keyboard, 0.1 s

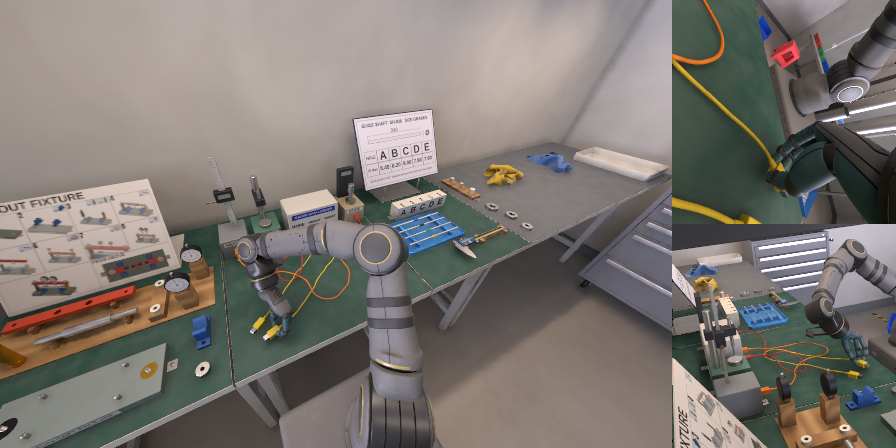R -149 568 284, -21 94 -26, 77 0 -63, 10, tips 13 27 104, 20 48 105, 5 52 105. Base. Camera 595, 0 63 78, 100 0 0

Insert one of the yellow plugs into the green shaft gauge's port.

> a1 r13 w5 e3 x10 index -1 -1 -1
